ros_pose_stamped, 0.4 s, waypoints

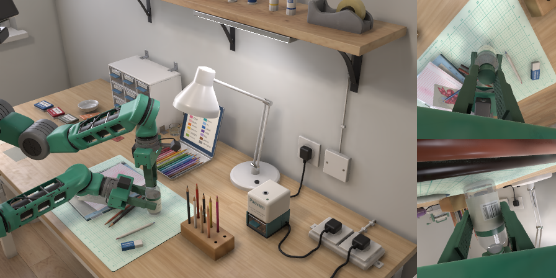R 540 75 48, 95 -8 -32, 9 100 0, 45. L 529 76 115, 0 0 -100, -24 -97 0, 27. Base. Camera 693 -1123 956, 1 86 -50, 100 -3 -3
right_pose: {position: {x: 0.5397, y: 0.0746, z: 0.0477}, orientation: {x: 0.037, y: 0.810, z: -0.024, w: 0.585}}
right_gripper: {position: 0.0450}
left_pose: {position: {x: 0.5295, y: 0.0757, z: 0.1147}, orientation: {x: 0.993, y: -0.120, z: 0.000, w: 0.001}}
left_gripper: {position: 0.0266}
base: {forward: 0.0000, left: 0.0000, turn_left: 0.000}

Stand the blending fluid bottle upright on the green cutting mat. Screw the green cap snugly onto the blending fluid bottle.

right_pose: {position: {x: 0.5395, y: 0.0746, z: 0.0477}, orientation: {x: 0.036, y: 0.810, z: -0.023, w: 0.585}}
right_gripper: {position: 0.0412}
left_pose: {position: {x: 0.5292, y: 0.0757, z: 0.1146}, orientation: {x: 0.995, y: -0.103, z: 0.000, w: 0.001}}
left_gripper: {position: 0.0209}
base: {forward: 0.0001, left: 0.0000, turn_left: -0.001}
